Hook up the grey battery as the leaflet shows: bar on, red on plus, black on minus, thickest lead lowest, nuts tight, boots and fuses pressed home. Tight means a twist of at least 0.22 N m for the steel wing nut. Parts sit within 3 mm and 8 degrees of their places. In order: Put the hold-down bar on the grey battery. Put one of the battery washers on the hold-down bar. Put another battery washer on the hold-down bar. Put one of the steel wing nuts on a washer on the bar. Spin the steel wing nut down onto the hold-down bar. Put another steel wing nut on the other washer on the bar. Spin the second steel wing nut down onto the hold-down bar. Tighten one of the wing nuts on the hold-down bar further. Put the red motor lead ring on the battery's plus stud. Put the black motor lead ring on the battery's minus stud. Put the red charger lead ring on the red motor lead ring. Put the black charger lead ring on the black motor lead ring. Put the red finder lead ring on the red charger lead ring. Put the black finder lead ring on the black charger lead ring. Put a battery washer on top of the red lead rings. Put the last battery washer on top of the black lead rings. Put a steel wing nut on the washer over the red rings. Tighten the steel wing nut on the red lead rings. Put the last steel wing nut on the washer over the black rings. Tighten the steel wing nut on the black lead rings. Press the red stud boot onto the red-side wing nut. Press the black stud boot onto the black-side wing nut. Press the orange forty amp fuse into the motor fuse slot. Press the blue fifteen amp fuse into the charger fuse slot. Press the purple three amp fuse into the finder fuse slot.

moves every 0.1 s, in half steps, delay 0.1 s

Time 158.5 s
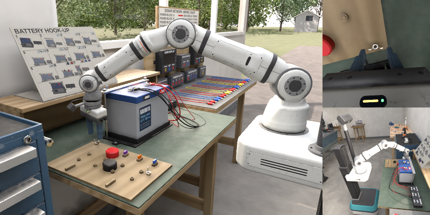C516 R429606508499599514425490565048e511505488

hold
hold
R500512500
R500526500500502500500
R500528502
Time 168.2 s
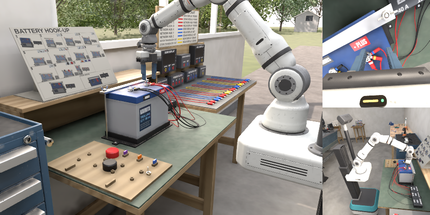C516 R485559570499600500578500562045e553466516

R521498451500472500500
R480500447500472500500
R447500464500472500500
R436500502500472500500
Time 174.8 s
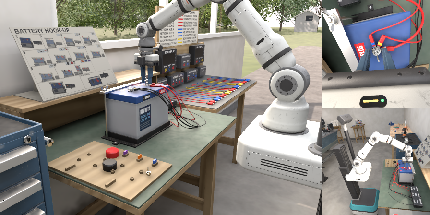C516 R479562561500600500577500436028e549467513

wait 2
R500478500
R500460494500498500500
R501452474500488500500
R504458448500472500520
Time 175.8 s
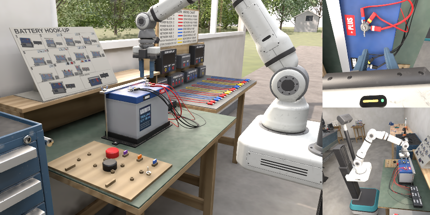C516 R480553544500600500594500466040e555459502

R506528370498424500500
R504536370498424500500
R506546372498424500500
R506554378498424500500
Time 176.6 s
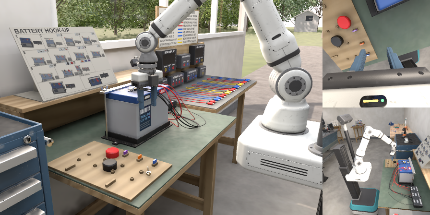C516 R482572489500600500571500570048e554456481

R503574388500428502500
R503574390500428500500
R505572396498432500500
R505566408498438500500
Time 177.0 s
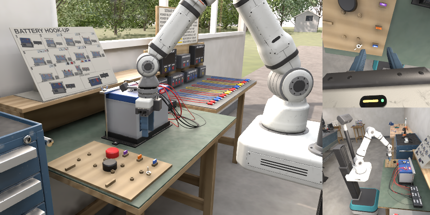C516 R483590462500600500517500599048e543463467

R502562434498456502500
R499558460498476502500
R500546484500490500500
R500530494
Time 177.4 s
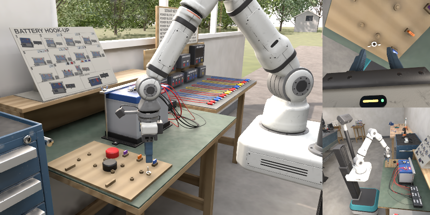C516 R484603450500600500488500599048e536470461

R500514498
hold
hold
hold
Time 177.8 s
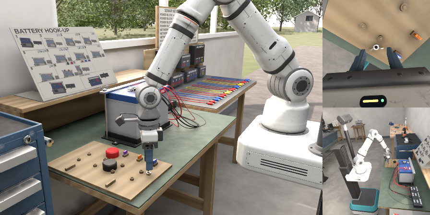C516 R484606449500600500488500599048e535471460

R500512500500492500500
R500526500500486500500
R500528500
R500518500
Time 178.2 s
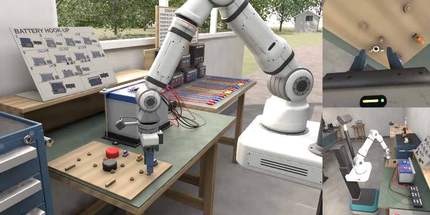C516 R484610449500600500482500598048e533473460

R500510500
hold
hold
hold
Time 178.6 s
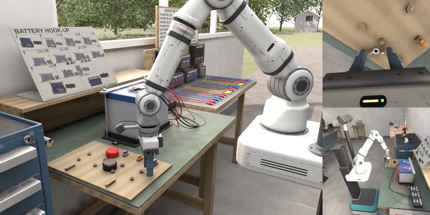C516 R484612449500600500482500598048e532475460

R500498500500498500483
hold
hold
hold
hold
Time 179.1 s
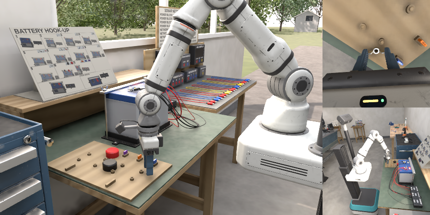C516 R484612449500600500481500598037e532474460

hold
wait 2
R500480500
R500458504
R495432524
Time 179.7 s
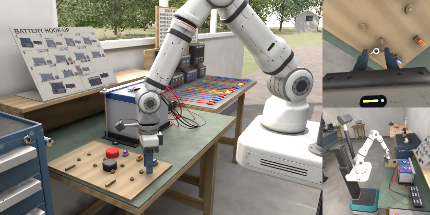C516 R484607450500600500481500598037e534472461

R489416548
R482412571
R479416587
R477418595500498500500
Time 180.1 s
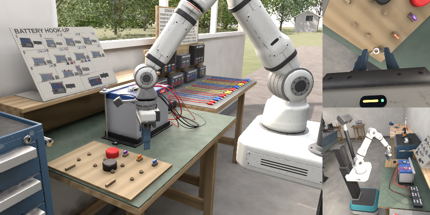C516 R480589464500600500481500598037e543463470

R475416597
R475416597
R475418597
R475420599
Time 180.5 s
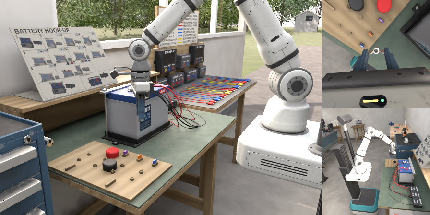C516 R475571485499600499480501598037e550458480

R475422599502498500500
R475428603
R473434607
R473446613
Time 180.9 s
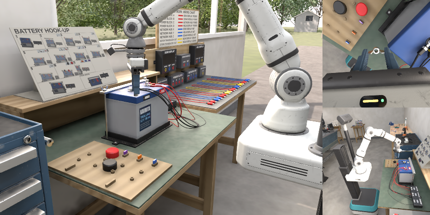C516 R470555507499600500479500598037e552458488

R473458613500498500500
R473474603
R477490589
R484516566502500500500
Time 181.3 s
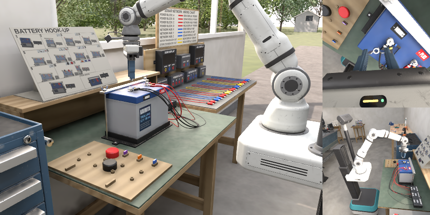C516 R464549530500600499478501598037e547463498

R491534542
R493536518
R498526504
R500512500
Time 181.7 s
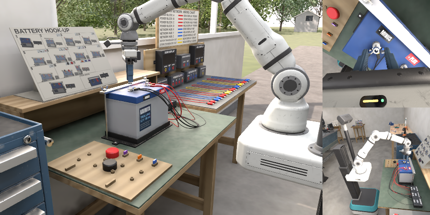C516 R463555535500600500478500598037e544466501

hold
hold
R502500498
R502502498
R500504500
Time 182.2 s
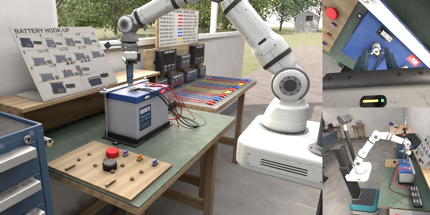C516 R463556535500600500478500598037e543467501

R500508500
R500510500
R502510500
R500510500
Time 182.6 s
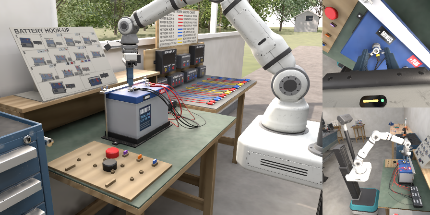C516 R463558535500600500478500598037e543467501

R500506500
hold
hold
R500502500500546500500
R500502500500590500500
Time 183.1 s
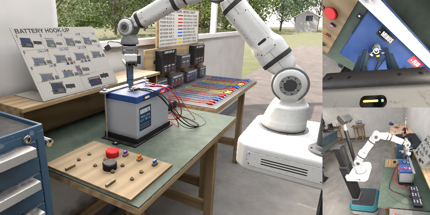C516 R463558535499600500482500598037e543467501

R500502500500608500500
R500502500498610500500
R500502500498612500500
R500502500500612500500
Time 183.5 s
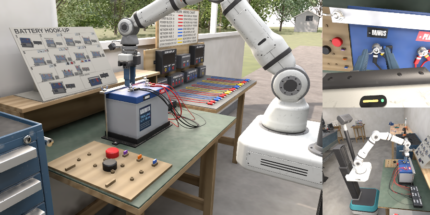C516 R463559535499600500549500587037e543467501

R500502500500610500500
R500502500498610500500
R500502500498612500500
R500502500500604500510
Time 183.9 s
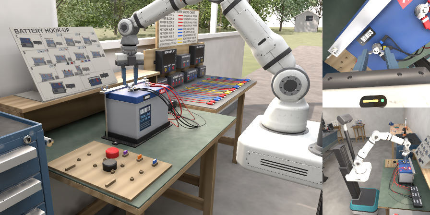C516 R463559535500600500597500524037e543467501

R500502500500564500508
R500502500500524500500
hold
hold
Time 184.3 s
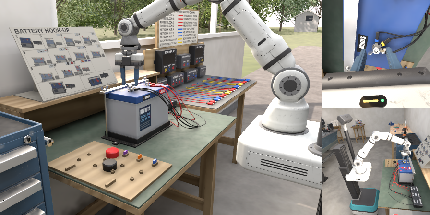C516 R463559535500600500597500474045e543467501

hold
hold
R504500512
R509500524
R531500525
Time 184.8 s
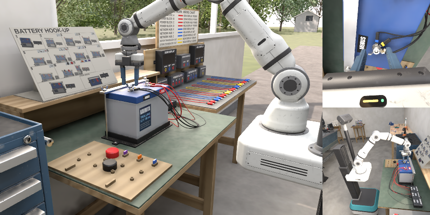C516 R463559537500600500597500474045e543467502

R554498512500498500500
R560496486500488502500
R549498463500478500500
R514502448500472500500
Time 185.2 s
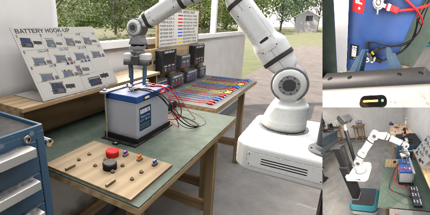C516 R474559537499600500598501480045e551461500

R475502451500472500500
R449500478500472500500
R440500514500472500500
R457500547500472500500
